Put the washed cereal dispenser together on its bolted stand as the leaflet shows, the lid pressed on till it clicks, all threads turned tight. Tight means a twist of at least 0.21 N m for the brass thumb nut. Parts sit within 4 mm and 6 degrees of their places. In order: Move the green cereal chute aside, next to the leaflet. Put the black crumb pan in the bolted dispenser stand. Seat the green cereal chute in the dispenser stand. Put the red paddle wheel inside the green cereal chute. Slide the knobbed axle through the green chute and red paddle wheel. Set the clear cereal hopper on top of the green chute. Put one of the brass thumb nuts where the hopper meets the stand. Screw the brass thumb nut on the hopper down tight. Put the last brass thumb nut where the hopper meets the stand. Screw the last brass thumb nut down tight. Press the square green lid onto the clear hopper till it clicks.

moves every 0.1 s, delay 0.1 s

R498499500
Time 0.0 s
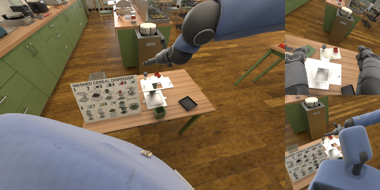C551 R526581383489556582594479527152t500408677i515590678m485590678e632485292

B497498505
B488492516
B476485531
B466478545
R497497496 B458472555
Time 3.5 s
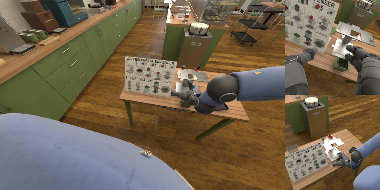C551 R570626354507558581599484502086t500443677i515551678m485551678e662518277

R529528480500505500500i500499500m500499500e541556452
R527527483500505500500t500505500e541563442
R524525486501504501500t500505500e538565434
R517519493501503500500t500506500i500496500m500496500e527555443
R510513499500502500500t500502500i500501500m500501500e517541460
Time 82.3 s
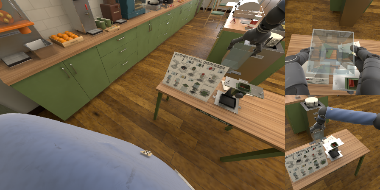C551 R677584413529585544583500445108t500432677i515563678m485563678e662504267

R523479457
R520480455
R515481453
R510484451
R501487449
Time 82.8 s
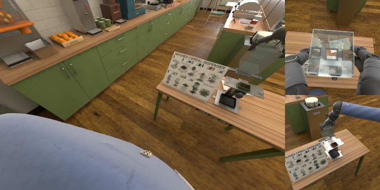C551 R687575388530585544583500445108t500432677i515563678m485563678e672500242

R493491449499501500500
R484497455e509500464
R478504464e507501472
R479509478
R486512490
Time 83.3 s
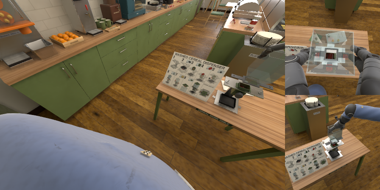C551 R680576366530585544583500444108t500433677i515563678m485563678e677500224

R493509497
R497503499
R497499499
R497498499
hold
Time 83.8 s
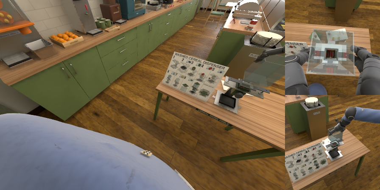C551 R679579365530585543583500444108t500432677i515563678m485563678e677501223

hold
hold
hold
R498497500
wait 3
R498499501
R497501502
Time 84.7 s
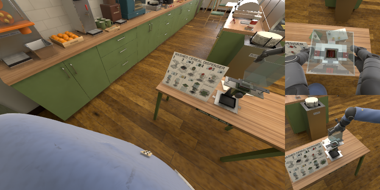C551 R679579365530585543583500444108t500432677i515563678m485563678e677501224

R497502502
R498501502
R498500501
hold
hold
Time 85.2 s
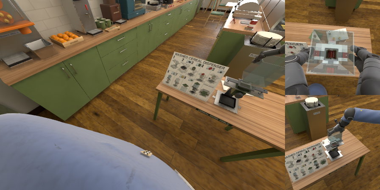C551 R678581366530585543583499444108t500432677i515563678m485563678e677502225

R498497500
hold
R498499499
R498502499
R499503499
R499502499
R498501499
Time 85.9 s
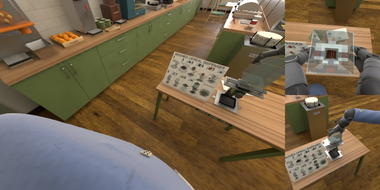C551 R678583366530585543583499444108t500432677i515563678m485563678e678503225

R498501500
R498502500
R498502500
R498500499
hold
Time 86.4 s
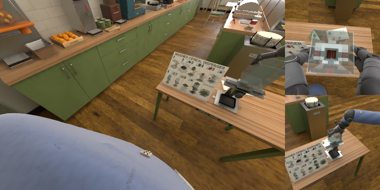C551 R678585366530585543583499444108t500432677i515563678m485563678e678504225

hold
hold
R498499500
R499502500
R499503500
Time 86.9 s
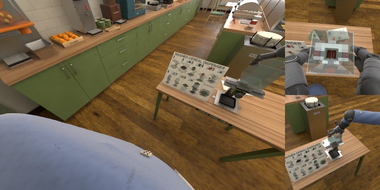C551 R678586366530585543583499444108t500432677i515563678m485563678e678504225

R498502499
hold
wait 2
R499500500t500515500i500485500m500486500
Rt500505500i500495500m500495500
Rt500499500i500501500m500501500
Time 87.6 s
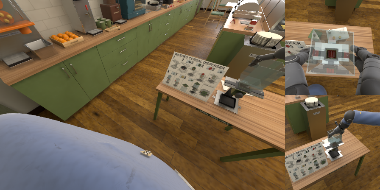C551 R679587366530585543583499444110t500431676i515564678m485563678e679505225

R498500500t500499500i500503500m500503500
Rt500497500i500503500m500504500
Rt500496500i500504500m500504500
Rt500489500i500511500m500512500
Rt500492500
Ri500508500
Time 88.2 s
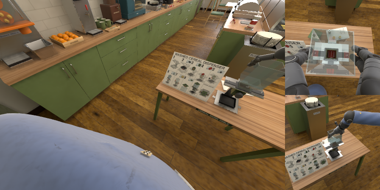C551 R678587366530585543583500444127t500423677i515573678m485573678e679505225

hold
hold
hold
R498495498
R493479491t500501500
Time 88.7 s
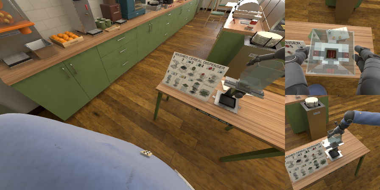C551 R678587366530585543583500444135t500420676i515578678m485578678e679505225

R487462484e496483485
R485453481e494479483
R485455481e494481484
R488466486e493480488
R492477492e492479491
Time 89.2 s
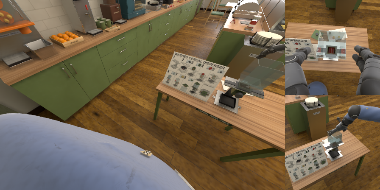C551 R673567358530585544583500444134t500421676i515578678m485578678e675493217

R496488497e494487496
hold
hold
hold
hold
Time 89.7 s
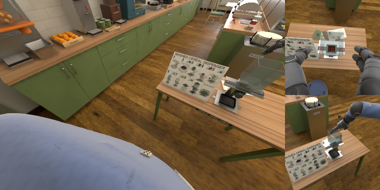C551 R672563356530585543583500444134t500421676i515578678m485578678e673489215

B504495503
B513488509
B522480516
B529472521
B536466525
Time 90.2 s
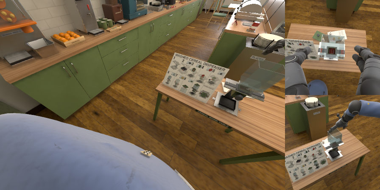C551 R673563357530585543583499444134t500421676i515578678m485578678e678490218

B542462529
B545459531
B545458532
B545459532
B543461530
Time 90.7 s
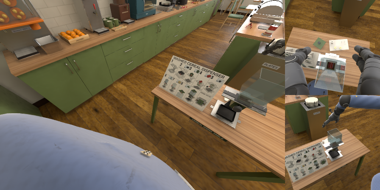C551 R672563356530585543583500444134t500421676i515578678m485578678e673489216

B538464527
B532470523
B524477517
B515485511
B507494505
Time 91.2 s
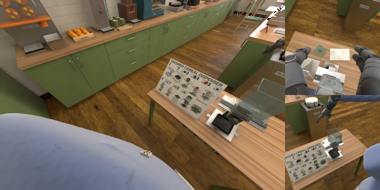C551 R671563356530585543583500444134t500421676i515578678m485578678e672489216

hold
hold
hold
hold
hold
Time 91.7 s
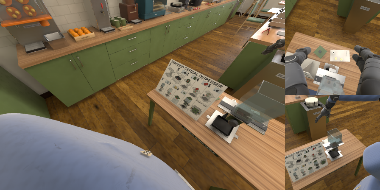C551 R672563356530585543583499444134t500421676i515578678m485578678e674489216

hold
hold
R500511500501508505500t500503500i500497500m500497500e499498501
R504525500502517510500t500512500i500489500m500488500e500501504
R507533499503523513500i500489500m500488500e505512507
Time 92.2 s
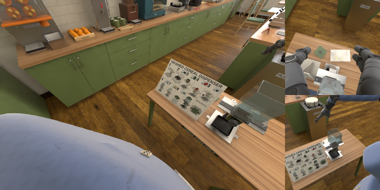C551 R672567356529586541577505437131t500423676i515576678m485576678e673488217

R508539497503527516500t500509500i500489500m500488500e510522508
R507541497503529516500t500505500i500489500m500488500e511525509
R506539497503529515500t500504500i500488500m500488500e510526510
R505538498502529514500t500505500i500488500m500488500e508524512
R506538500501530514500t500507500i500488500m500488500e507523515
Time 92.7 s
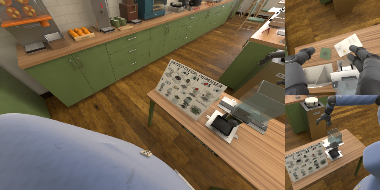C551 R677589355522592532530525408099t500435677i515558678m485556678e677500222

R506538501501530513500t500509500i500488500m500488500e506524517
R506538502500531512500t500509500i500488500m500488500
R505538503500531512500t500509500i500488500m500488500
R505537504500531511500t500509500i500488500m500488500
R505538502499531510500t500512500i500490500m500495500e500516521
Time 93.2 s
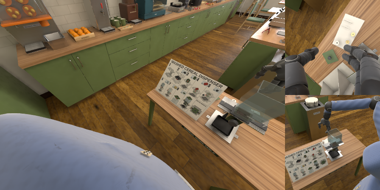C551 R681612355514597521466525409070t500448677i515540678m485539678e680513232

R505539501498532510500t500512500i500495500m500495500e497509522
R504538500498532509500t500512500i500496500m500497500
R503540496497532508500t500501500i500498500m500499500
R502541490497532507500t500504499i500494499m500494499
R499539485497532506500t500503500i500499500m500499500
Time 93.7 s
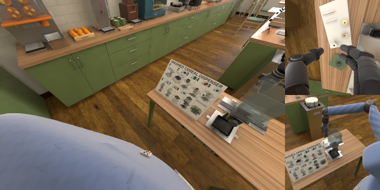C551 R683635354506599509416510446049t500461677i515532678m485533678e680524241

R495533478496530505500t500505500e503516501
R492526474496527504500t500504500e502504496
R491518479497520503500t500504499i500498499m500497499e502505496
R494513485498513502500t500502500i500501500m500501500
R497508492499508501500m500501500
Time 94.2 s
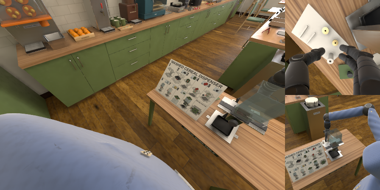C551 R681651343501600501400501492041t500467676i515530678m485530678e682529239

R499503498
R499500500499501500500
R498498500
hold
hold
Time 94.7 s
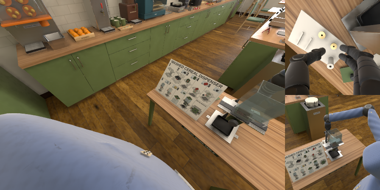C551 R680653341500600500400500498042t500467676i515531678m485532678e682530239

hold
hold
hold
R500498500
hold
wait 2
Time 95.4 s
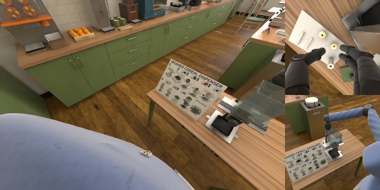C551 R681653342500600500400500497042t500467676i515531678m485532678e682530239

R498511500
R497523500
R498523500
R498516500501500500500
R498511500
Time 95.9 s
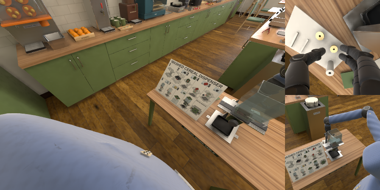C551 R680662342500600500400500497042t500467676i515531678m485532678e682535241

R499510499
R499507500
R499504500
hold
hold
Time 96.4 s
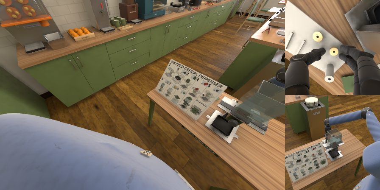C551 R680666342500600500400500497042t500467676i515531678m485532678e682538241

R498500499t500504500i500496500m500497500
R498501499t500511500i500488500m500489500
R498501500t500511500m500489500
Rt500511500i500488500m500489500
Rt500501500i500499500m500499500
R499501499t500507497i500495498m500495498
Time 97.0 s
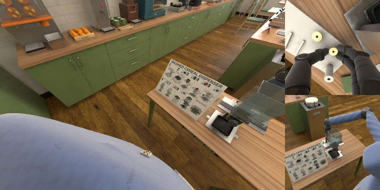C551 R680666342500600500400500497020t500478677i515521678m485520678e683538241

Rt500514494i500490496m500491496
Rt500519492i500485495m500486495
Rt500517493m500488496
Ri500485495
R499498499
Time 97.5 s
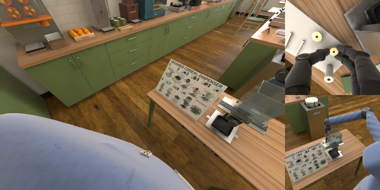C551 R680667342500600500400500497015t500481675i515520677m485518676e683538241

R499486499500504499500e499494501
R500470499500509499500i500485495e499486498
R501456498500513500500e499482495
R501450496499515500500e497472495
R502448496499515500500e495466496
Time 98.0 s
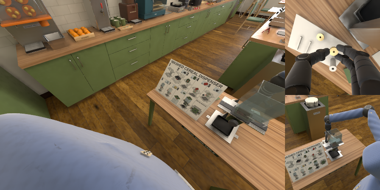C551 R681650341500600500401500516015t500481675i515520677m485518676e682528238

R503447497500515499500e495469495
R503448496500516500500e492464496
R503449495499516500500e491464497
R503448496499516500500e489463497
R503449496499516500500e489467497
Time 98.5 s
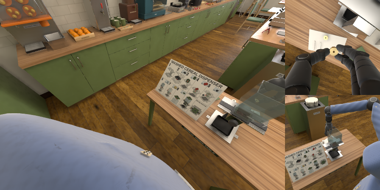C551 R683622339501600500411501545015t500481675i515520677m485517676e678507233

R503448496499515500500e488467497
R503448495499515500500e486466497
R503448496500516499500e483463498
R503448496500516499500e483465499
R502448496499515500500e484470500
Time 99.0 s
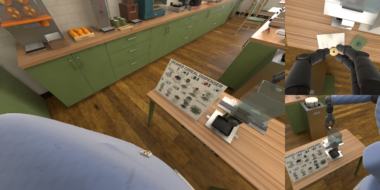C551 R686594336501600500428501570015t500481675i515520677m485517676e669487230

R502449496499515500500e481468502
R503449496499516499500e479468503
R503448496500516499500e476466503
R502452496500514500500e479472504
R501456497500513499500e480476506
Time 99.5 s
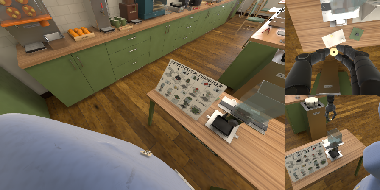C551 R689566334501600499452501588015t500481675i515520677m485517676e658468228

R501468498499510499500e480478508
R500477498499507500500e486486507
R499487499
R499494499500501500500
R499497500i500484494
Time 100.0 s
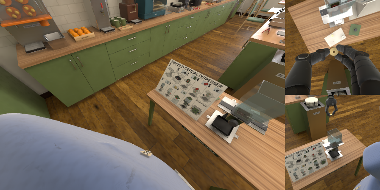C551 R690556333501600498463502593015t500481675i515520677m485517676e652461230

hold
hold
hold
hold
R498498499
hold
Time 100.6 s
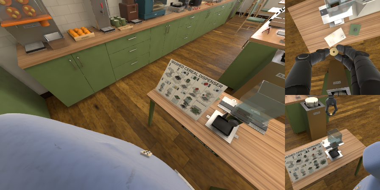C551 R690555333501600498462502593015t500481675i515520677m485517676e651461230

hold
R497499500
hold
hold
B499502500
B495509500
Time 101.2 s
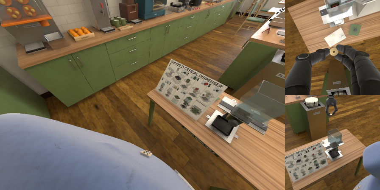C551 R689556333501600498462502593015t500481675i515520677m485517676e651461230

B489519500
B484529500
R494495500 B479537499
B475544499
B472550500
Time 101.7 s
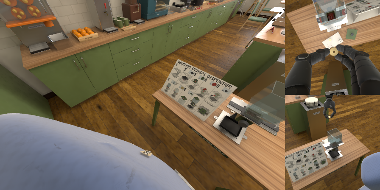C551 R689555334501600498462502593015t500481675i515520677m485517676e651460230

B470554500
B469555499
B469555499
B469554500
B471550500
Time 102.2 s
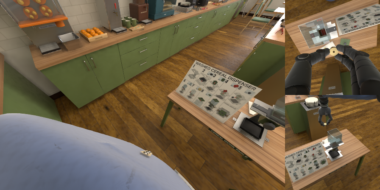C551 R690555333501600498462502593015t500481675i515520677m485517676e652461229

B475544499
B480537499
B484529500
B489520500
B495510500
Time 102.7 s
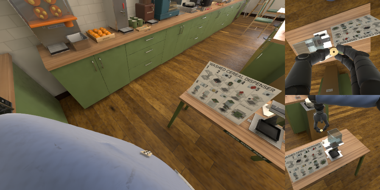C551 R691556333501600498462502593015t500481675i515520677m485517676e653461230

hold
hold
hold
hold
R498509498500509499500
